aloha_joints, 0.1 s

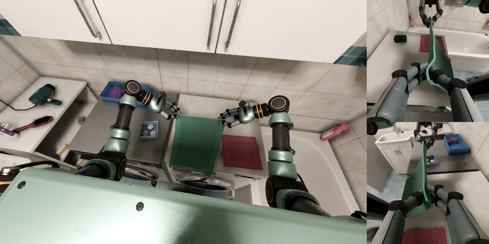R joints 19 12 88 69 -102 16, 508 -122 1091, -3 82 -57, 100 1 -4, 0, tips 0 -8 146, 12 3 147, -12 4 148. L joints 19 9 90 67 -102 18, 508 102 1092, -2 -82 -57, -100 0 4, 0, tips 0 7 146, 12 -6 148, -12 -5 147. Torso joints 893. Base. Head 9 57. Camera 123 10 1640, 53 8 -84, 15 -99 0
[0.333, 0.162, 1.566, 1.161, -1.776, 0.311, 0.00, 0.000, 0.007, 0.146, 0.012, -0.006, 0.148, -0.012, -0.005, 0.147, 0.338, 0.215, 1.543, 1.210, -1.777, 0.287, 0.00, 0.000, -0.008, 0.146, 0.012, 0.003, 0.147, -0.012, 0.004, 0.148, 0.893, 0.000, 0.000, 0.000, 0.149, 1.001]

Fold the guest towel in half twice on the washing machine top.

[0.418, 0.139, 1.406, 1.095, -1.712, 0.181, 0.00, 0.000, -0.024, 0.126, 0.012, 0.019, 0.133, -0.012, 0.018, 0.134, 0.436, 0.179, 1.376, 1.125, -1.734, 0.155, 0.00, 0.000, 0.021, 0.128, 0.012, -0.018, 0.134, -0.012, -0.021, 0.133, 0.893, 0.000, 0.000, 0.000, 0.147, 1.000]
